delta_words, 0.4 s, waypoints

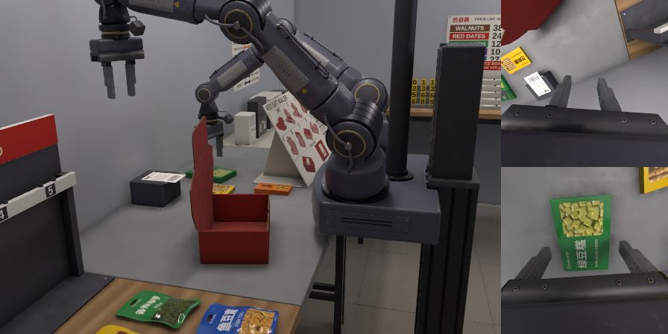R -150 474 1667, 0 100 0, -50 0 -87, 107. L -304 168 1163, 0 100 0, -74 0 -67, 40. Base. Camera 545, -1 29 96, 100 2 0

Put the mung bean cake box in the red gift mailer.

R left 1 down 48 away 1 cw 1 L right 0 tipaway 0 B500500500
